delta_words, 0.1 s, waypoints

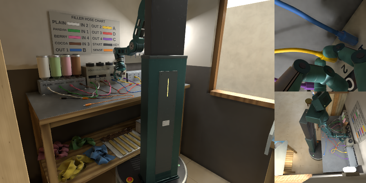R -165 248 1375, -18 96 21, -60 -28 75, 21, tips 0 29 106, 12 7 150, -11 7 150. Base. Camera 298, 0 25 97, 100 -1 0

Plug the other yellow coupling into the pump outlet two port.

R left 4 away 6 tipnear 2 tipleft 3 close 2t500500501i479488485m522487485 B500500500
